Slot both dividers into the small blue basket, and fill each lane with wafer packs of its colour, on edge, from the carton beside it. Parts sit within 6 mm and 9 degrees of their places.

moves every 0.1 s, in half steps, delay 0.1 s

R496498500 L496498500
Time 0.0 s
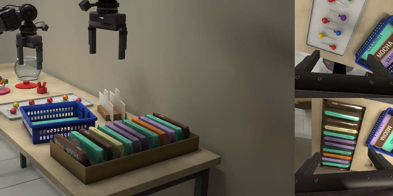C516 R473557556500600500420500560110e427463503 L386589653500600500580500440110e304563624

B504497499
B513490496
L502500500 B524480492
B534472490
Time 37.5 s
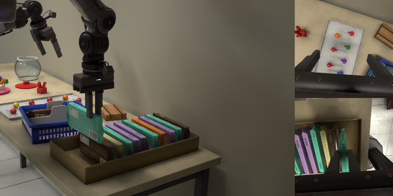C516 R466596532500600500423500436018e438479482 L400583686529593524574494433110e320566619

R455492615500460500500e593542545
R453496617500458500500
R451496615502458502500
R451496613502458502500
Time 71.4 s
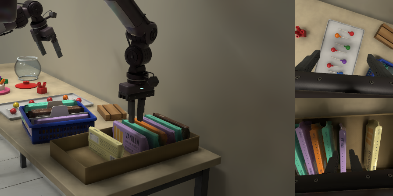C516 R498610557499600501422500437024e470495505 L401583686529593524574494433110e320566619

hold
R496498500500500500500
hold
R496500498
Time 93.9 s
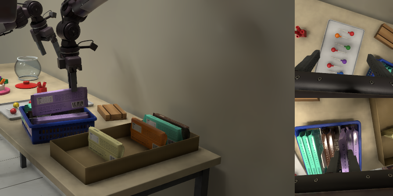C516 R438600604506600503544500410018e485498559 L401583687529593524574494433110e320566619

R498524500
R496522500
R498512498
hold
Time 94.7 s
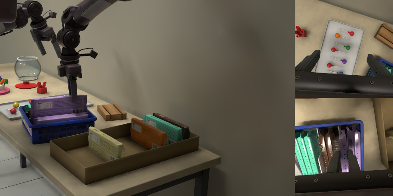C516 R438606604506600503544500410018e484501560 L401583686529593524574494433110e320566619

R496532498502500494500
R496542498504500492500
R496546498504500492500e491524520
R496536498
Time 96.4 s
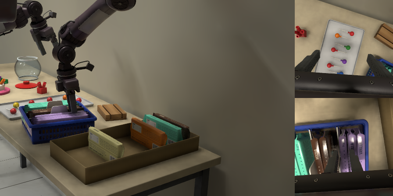C516 R438619604512599506544500410025e482508565 L401583686529593524574494433110e320566619

R500456496494502514500
R532452487494516516500
R569458476494532514500
R597476471496542508500
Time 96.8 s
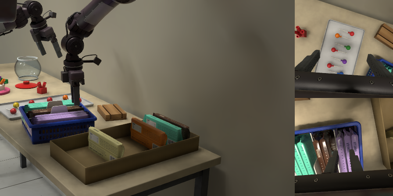C516 R443610602503600501536500407025e484503557 L400583687529593524574494433110e320566619

R611494467500548504500
R615502465500550500500
R615502467500550498500e492484446
R613502469500548500500
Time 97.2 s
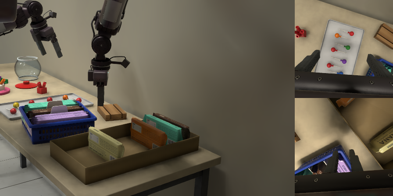C516 R468609595500600500501500400025e484498537 L401583686529593524574494433110e320566619

R615500469500548500500
R615500467500550500500
R613502465498550498500
R613502465498548498500
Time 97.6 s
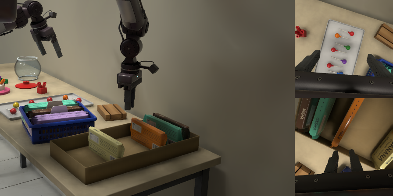C516 R494609588500600500463500407025e482496529 L401583686529593524574494433110e320566619

R613500469500548498500
R611500471500548498500e505502524
R603500471500544500500e509506536
R581498478500534500500e507506536
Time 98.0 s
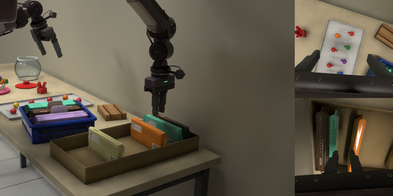C516 R519610581500600500432500427025e483497531 L401583686529593524574494433110e320566619

R550498483500524498500e507510526
R524498493
hold
hold
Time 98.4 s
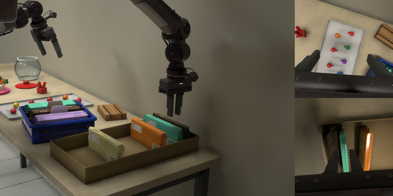C516 R529610578500600500422500437025e484498536 L401583686529593524574494433110e320566619

hold
R498512500
R496528500500502500500
R496538500
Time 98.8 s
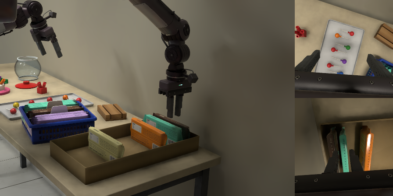C516 R529612578500600500422500437025e484499536 L401583686529593524574494433110e320566619

R496542500
R496536500
R496524500500498500490
R498510498
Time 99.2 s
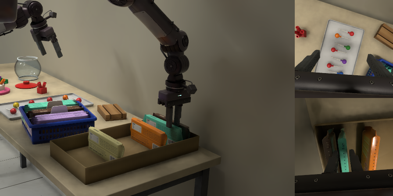C516 R529621578500600500422500438025e484504540 L401583686529593524574494433110e320566619

hold
hold
hold
hold
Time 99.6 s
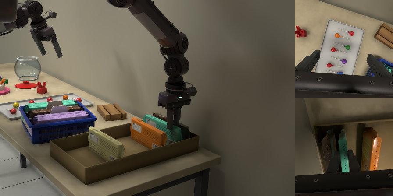C516 R529622578500600500422500437018e484505541 L401583686529593524574494433110e320566619

R496494500
R496474500
R498446500
R496416500
R492396502
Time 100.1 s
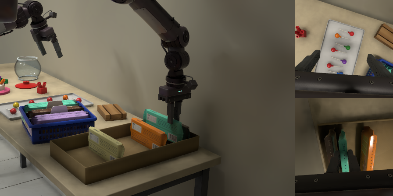C516 R529615578500600500422500437018e484502538 L401583686529593524574494433110e320566619

R474394511500492500500e497456464
R451408523498482500500
R421442538498470500500
R395476549498460500500
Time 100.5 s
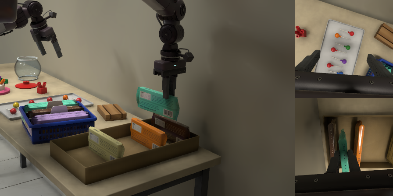C516 R522594581501600499429500430018e482493529 L401583686529593524574494433110e320566619

R384492555498456498500
R382494555500456498500e506496514
R382496555500456500500e511496530
R384496555500454500500e513498544
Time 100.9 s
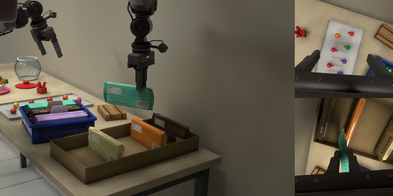C516 R497592593503600499456500410018e482491528 L401583687529593524574494433110e320566619

R384496555500454500500e512500554
R384494555500456498500e514500566
R384494555500456498500e512498580
R384494555500456500500e507498592
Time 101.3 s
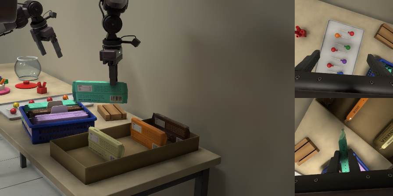C516 R472591606505600499489500401018e485491539 L401583686529593524574494433110e320566619

R384496555500456500500
R384496557500456498500
R386494555500456498500
R392494551502460500500
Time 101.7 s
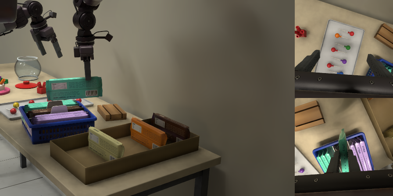C516 R447591618506600501523500403018e485492562 L401583686529593524574494433110e320566619

R417496538502468500500e474502581
R443496524502478500500e480496559
R472498511500490500500e487498530 Le506498502
hold
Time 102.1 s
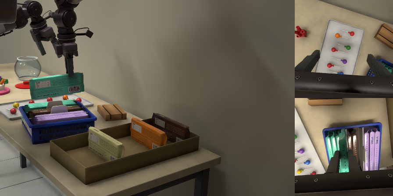C516 R431591626507600503544500410018e479492581 L400583687529593524574494433110e320567619

R500498498
hold
hold
hold
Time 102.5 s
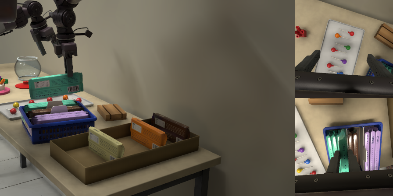C516 R431590626507600503544500410018e479492582 L401583686529593524574494433110e320566619

R500498500
hold
R500498498
hold
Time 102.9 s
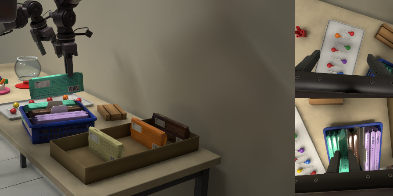C516 R431590626507600503544500410018e479492582 L401583687529593524574494433110e320566619

hold
hold
R488512494500498500500
R478526487
R482530487
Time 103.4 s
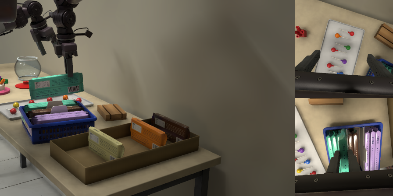C516 R430592625507600503544500410018e478493582 L401583687529593524574494433110e320566619

R494526494
R500524496
R498524496
R498526498
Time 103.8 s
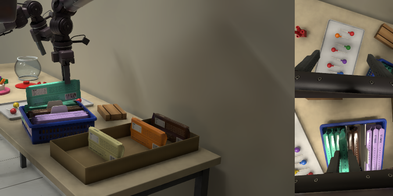C516 R428598624507600503544500410018e478497583 L400583687529593524574494433110e320566619

R498526498
R498522498
R498520498
R498512500
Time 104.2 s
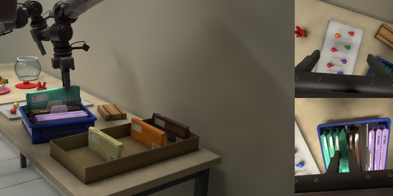C516 R428604624507600503544500410018e477501584 L401583687529593524574494433110e320566619

hold
hold
hold
R498516498
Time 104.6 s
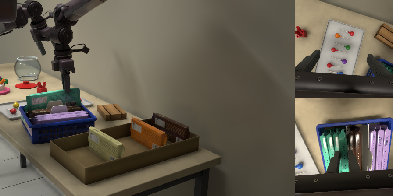C516 R428606624507600503544500410018e477502584 L401583687529593524574494433110e320566619

R500534498
R498546496
R498546498
R498538498
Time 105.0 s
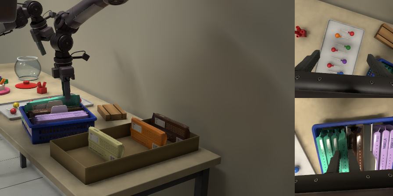C516 R428614624507600503544500410018e476506585 L401583687529593524574494433110e320566619

R500524500
R498510500
R498502498500500502500
hold
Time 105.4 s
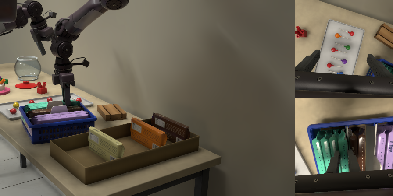C516 R428619624507600503544500410018e475510585 L401583687529593524574494433110e320566619

hold
R498498498500500500510
R498498498500500500506
hold
hold
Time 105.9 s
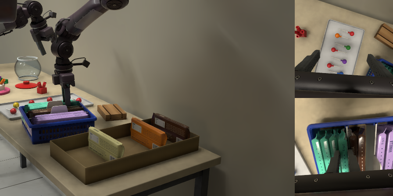C516 R428619624506600503544500410018e475510585 L401583687529593524574494433110e320566619

R500496500
R498478500498500502500e506482500
R502458496498502506500e512470490
R530450485498512508500
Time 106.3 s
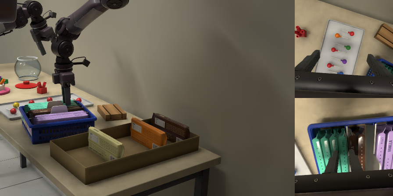C516 R428617624505600503545500410024e475508585 L401583687529593524574494433110e320566619

R563454472496522508500
R587472462498532506500
R601492459500538502500
R607502457500540500500
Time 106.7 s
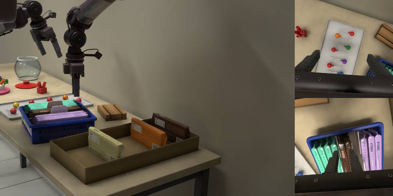C516 R441608619500600500530500405024e482501570 L400583687529593524574494433110e320566619

R607502459500540500500e512482418
R607502459500540500500
R605502459500540498500
R605500457498538498500
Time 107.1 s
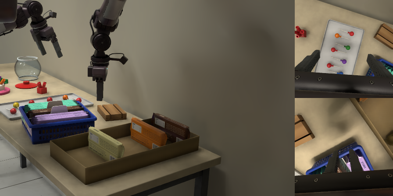C516 R465609610499600501499501400024e485498551 L401583686529593524574494433110e320566619

R607500459500538500500
R605500459500540500500
R605502457500540498500e497496476
R605500459500540498500e498496488
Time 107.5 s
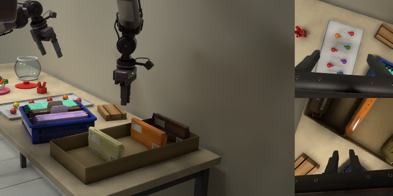C516 R489609600499600500469500405024e484497539 L401583686529593524574494433110e320566619

R605500461500540500500e500498500
R605500459500540500500e502504508
R605500459500538498500
R601500461498536498500
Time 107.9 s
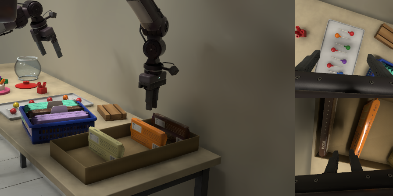C516 R513610591499600501442500419024e484497538 L401583686529593524574494433110e320566619

R591498465498534500500
R569498472500528498500
R547498481500518498500
R522498491500510498500
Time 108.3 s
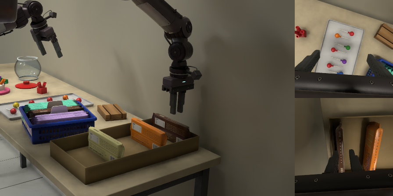C516 R533610584500600500423500436024e485500543 L401583686529593524574494433110e320566619

hold
hold
hold
hold
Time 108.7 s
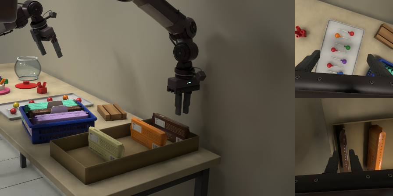C516 R537610583500600500420500439024e485501545 L401583686529593524574494433110e320566619

hold
hold
R494496500
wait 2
R498498498
hold
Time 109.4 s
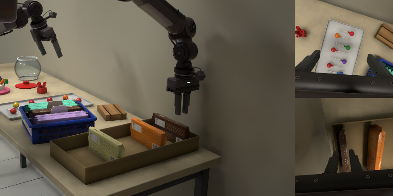C516 R536610583500600500420500439024e485500544 L401583686529593524574494433110e320566619

R496506500
R496520500500498500500
R498532500
R498540500
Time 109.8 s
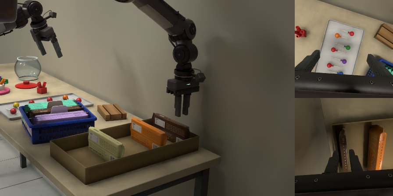C516 R536613582500600500421500439024e484502545 L401583686529593524574494433110e320566619

R498540500500500500500
R496530500
R496516500500500500491
R498504500
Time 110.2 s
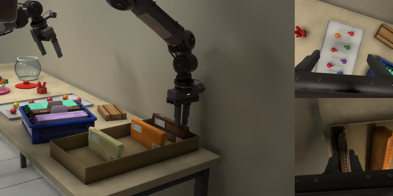C516 R536621583500600500421500439024e484507550 L401583686529593524574494433110e320566619

hold
hold
hold
hold
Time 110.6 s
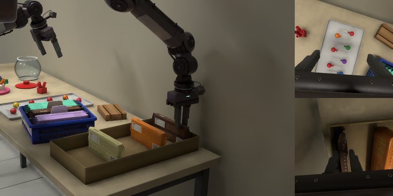C516 R537622583500600500421500439019e484508551 L401583686529593524574494433110e320566619

hold
hold
R496486500
R496464500
R496436498
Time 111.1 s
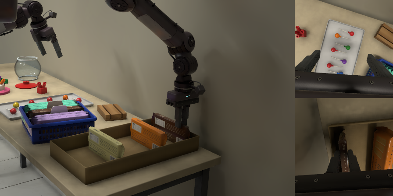C516 R537621583500600500421500439018e484508550 L401583686529593524574494433110e320566619

R496410498
R488396502500496500500e501442462
R470394507500490500500
R442416514500478500500
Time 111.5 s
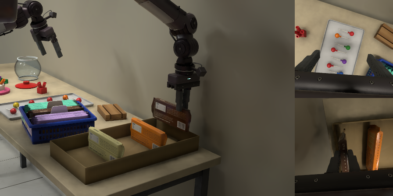C516 R536604583500600500422500438018e485497542 L401583686529593524574494433110e320566619

R409456525498464500500
R387484533498456500500
R381494535498454498500
R381494533500454498500e496494490 Le504500504
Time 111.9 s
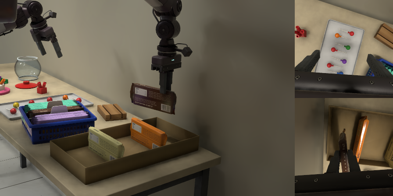C516 R518593588501600499439500420018e483491531 L401583686529593524574494433110e320566619

R381494535500454500500e500492502
R381496533500454500500
R381496533500454498500
R381494535500454498500
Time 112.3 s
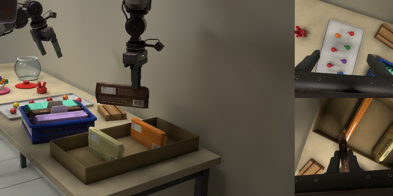C516 R493592595503600499471500404018e482490530 L401583686529593524574494433110e320567619

R381494535500454500500
R383496535500454500500e512496564
R381496533500454498500e512494582
R383494533500454498500
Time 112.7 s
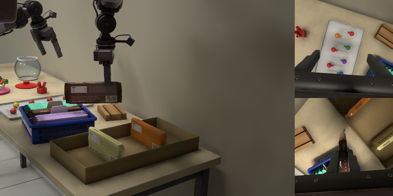C516 R467591603505600501507500400018e485490540 L401583686529593524574494433110e320566619

R387496531500456500500
R405496527500464500500
R429496520500474500500
R458496511502484500500
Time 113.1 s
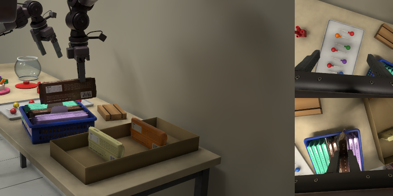C516 R443591610506600502538500408018e485491560 L401583687529593524574494433110e320566619

R482498503
hold
hold
hold
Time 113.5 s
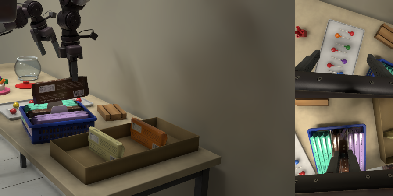C516 R438590611506600504545500410018e484492565 L401583686529593524574494433110e320566619

hold
R488512494
R480526489498500500500
R484528492
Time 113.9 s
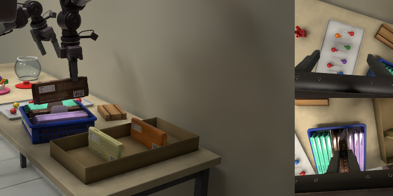C516 R437592611506600504544500410018e484492565 L401583687529593524574494433110e320566619

R494526494
R498526496e498512504
R498524498e498508506
R500524500
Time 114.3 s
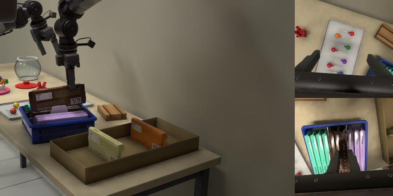C516 R435598610506600503544500410018e483496568 L401583687529593524574494433110e320566619

R498524500
R498524498
R498520498
R498512498
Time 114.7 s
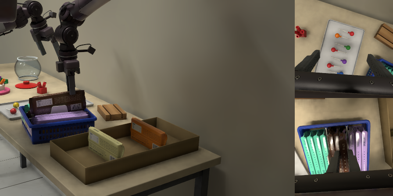C516 R436604610506600503544500410018e483499569 L401583687529593524574494433110e320566619

hold
hold
hold
R498514500
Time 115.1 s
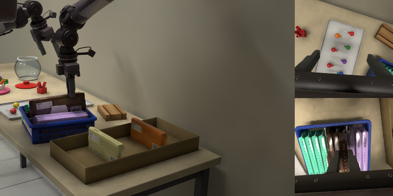C516 R436606609506600503545500410018e483500569 L401583686529593524574494433110e320566619

R498534500
R498546500
R498546500
R498538498
